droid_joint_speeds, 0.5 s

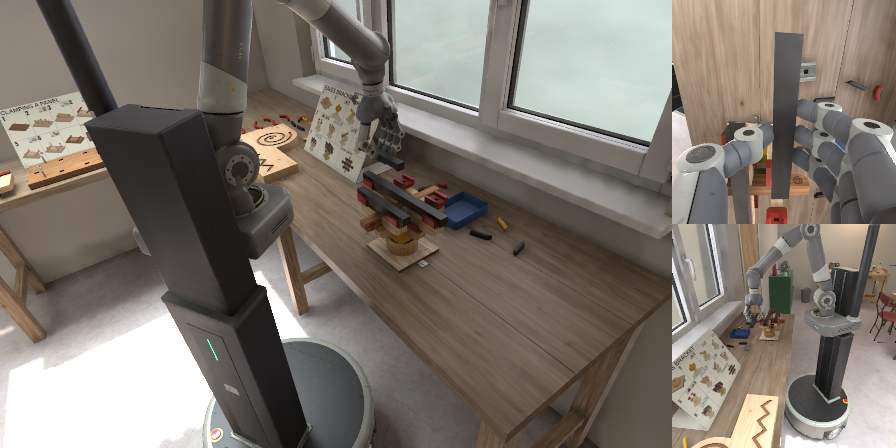R joints 22 13 -4 119 -13 52 -10, 472 -198 237, 5 -3 -100, 86 -51 5, 18, tips 0 -22 175, 30 19 178, 0 19 178, -30 19 178. Torso joints 794. Base. Camera -518 -621 754, 69 43 -58, 45 -89 -11

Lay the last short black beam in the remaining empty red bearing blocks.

[0.38, -0.01, -0.17, -0.05, 0.09, 0.05, -0.63, 0.98, 0.000, 0.000, 0.000, 0.000, 0.000, 0.000, 0.000, 0.000, 0.000, 0.000, 0.000, 0.000, 0.000, 0.000, 0.000, 0.000]
